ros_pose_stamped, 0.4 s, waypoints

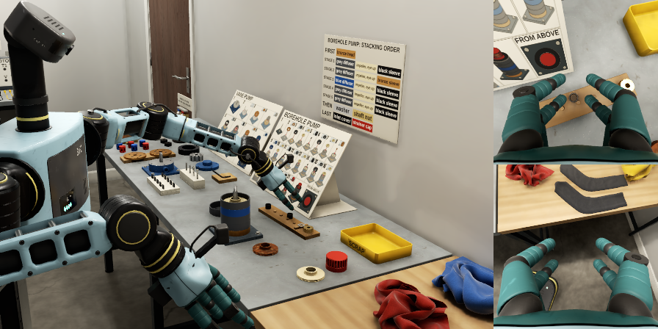R 477 -329 240, 60 22 -77, 34 -94 0, 56, tips 19 -36 131, 19 36 131, -19 36 131, -19 -36 131. L 584 587 75, 62 17 -77, 27 -96 0, 28, tips 19 22 131, 19 -22 131, -19 -22 131, -19 22 131. Base. Camera 549 -1050 708, -6 95 -30, 100 7 0
right_pose: {position: {x: 0.4769, y: -0.3286, z: 0.2401}, orientation: {x: -0.926, y: -0.161, z: -0.336, w: 0.059}}
right_gripper: {position: 0.0565}
right_thumb: {thumb_x: 0.0186, thumb_y: -0.0365, thumb_z: 0.1308}
right_index: {index_x: 0.0186, index_y: 0.0362, index_z: 0.1311}
right_middle: {middle_x: -0.0186, middle_y: 0.0360, middle_z: 0.1311}
right_ring: {ring_x: -0.0186, ring_y: -0.0364, ring_z: 0.1311}
left_pose: {position: {x: 0.5837, y: 0.5870, z: 0.0746}, orientation: {x: -0.932, y: -0.127, z: -0.337, w: 0.044}}
left_gripper: {position: 0.0279}
left_thumb: {thumb_x: 0.0186, thumb_y: 0.0222, thumb_z: 0.1310}
left_index: {index_x: 0.0186, index_y: -0.0219, index_z: 0.1307}
left_middle: {middle_x: -0.0186, middle_y: -0.0224, middle_z: 0.1311}
left_ring: {ring_x: -0.0186, ring_y: 0.0223, ring_z: 0.1312}
base: {forward: 0.0000, left: 0.0000, turn_left: 0.000}

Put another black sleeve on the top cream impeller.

right_pose: {position: {x: 0.4762, y: -0.3288, z: 0.2404}, orientation: {x: -0.926, y: -0.161, z: -0.336, w: 0.060}}
right_gripper: {position: 0.0570}
right_thumb: {thumb_x: 0.0186, thumb_y: -0.0367, thumb_z: 0.1308}
right_index: {index_x: 0.0186, index_y: 0.0369, index_z: 0.1308}
right_middle: {middle_x: -0.0186, middle_y: 0.0369, middle_z: 0.1309}
right_ring: {ring_x: -0.0186, ring_y: -0.0361, ring_z: 0.1313}
left_pose: {position: {x: 0.5868, y: 0.5904, z: 0.0694}, orientation: {x: -0.930, y: -0.133, z: -0.338, w: 0.049}}
left_gripper: {position: 0.0283}
left_thumb: {thumb_x: 0.0186, thumb_y: 0.0223, thumb_z: 0.1305}
left_index: {index_x: 0.0186, index_y: -0.0224, index_z: 0.1305}
left_middle: {middle_x: -0.0186, middle_y: -0.0216, middle_z: 0.1315}
left_ring: {ring_x: -0.0186, ring_y: 0.0223, ring_z: 0.1313}
